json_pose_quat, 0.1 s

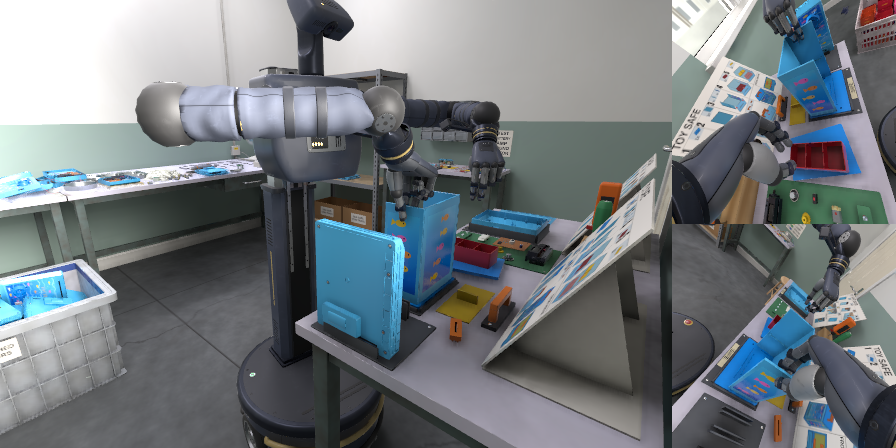R 459 -41 202, -1 6 -100, -25 97 6, 0, tips 15 41 124, 23 55 125, 6 55 126, -10 43 56, -22 38 54. L 401 279 190, -1 0 -100, -66 76 0, 20, tips 15 -29 124, 24 -64 125, 6 -64 125, -10 -40 66, -21 -39 59. Base. Camera 914 -519 381, -79 54 -30, 57 82 -1
{"right": {"position": [0.459, -0.041, 0.202], "rotation": [0.000, 0.128, -0.991, -0.032], "gripper": 0.000, "thumb": [0.015, 0.041, 0.124], "index": [0.023, 0.055, 0.125], "middle": [0.006, 0.055, 0.126], "ring": [-0.010, 0.043, 0.056], "little": [-0.022, 0.038, 0.054]}, "left": {"position": [0.401, 0.279, 0.190], "rotation": [0.002, 0.350, -0.937, -0.001], "gripper": 0.020, "thumb": [0.015, -0.029, 0.124], "index": [0.024, -0.064, 0.125], "middle": [0.006, -0.064, 0.125], "ring": [-0.010, -0.040, 0.066], "little": [-0.021, -0.039, 0.059]}, "base": [0.000, 0.000, 0.000]}

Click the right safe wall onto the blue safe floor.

{"right": {"position": [0.460, -0.041, 0.217], "rotation": [0.002, 0.128, -0.991, -0.030], "gripper": 0.003, "thumb": [0.015, 0.038, 0.124], "index": [0.023, 0.057, 0.125], "middle": [0.006, 0.057, 0.126], "little": [-0.020, 0.038, 0.054]}, "left": {"position": [0.402, 0.283, 0.154], "rotation": [0.002, 0.272, -0.962, -0.002], "gripper": 0.019, "thumb": [0.015, -0.030, 0.124], "index": [0.024, -0.065, 0.125], "ring": [-0.010, -0.040, 0.065], "little": [-0.022, -0.039, 0.059]}}
